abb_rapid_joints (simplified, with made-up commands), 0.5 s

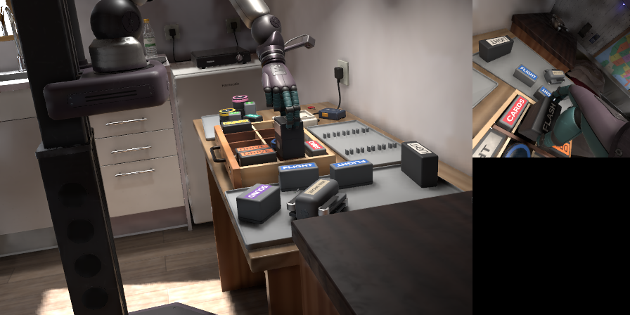R joints -36 47 -35 117 160 -33 -59, 426 -75 901, -1 0 -100, -8 -100 0, 75, tips 15 1 125, 24 91 125, 6 91 125, -10 43 56, -22 41 51. Torso joints 749. Base. Camera 68 -1181 1195, 19 93 -31, 97 -23 -10
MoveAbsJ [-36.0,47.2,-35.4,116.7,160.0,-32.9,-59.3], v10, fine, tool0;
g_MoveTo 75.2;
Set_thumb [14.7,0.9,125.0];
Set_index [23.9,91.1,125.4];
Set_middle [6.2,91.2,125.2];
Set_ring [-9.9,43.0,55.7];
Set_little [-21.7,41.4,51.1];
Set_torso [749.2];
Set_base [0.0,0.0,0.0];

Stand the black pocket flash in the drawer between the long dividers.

MoveAbsJ [-30.9,52.2,-28.8,115.3,153.0,-29.8,-49.8], v80, fine, tool0;
g_MoveTo 61.6;
Set_thumb [14.7,2.4,125.1];
Set_index [23.9,90.7,125.5];
Set_middle [6.2,90.7,125.3];
Set_ring [-10.1,43.2,55.5];
Set_little [-21.3,41.4,51.1];
Set_base [0.0,0.1,0.0];
